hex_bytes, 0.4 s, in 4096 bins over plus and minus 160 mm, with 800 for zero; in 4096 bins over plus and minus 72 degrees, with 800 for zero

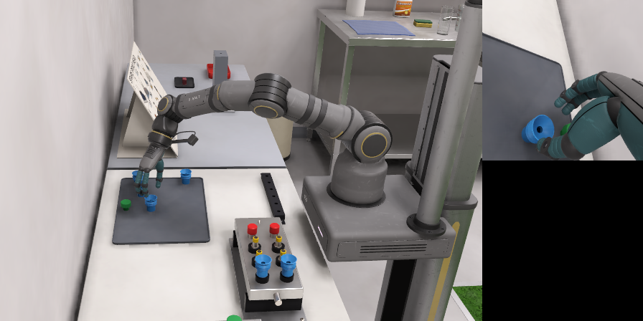R -197 741 1291, 0 100 -1, -53 0 -85, 42, tips 13 12 105, 20 66 106, 5 67 105. Base. Camera 812, 2 45 89, 100 -5 0

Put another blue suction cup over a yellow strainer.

7ED8058FA8008008007A7800800800800800800800800800800800800
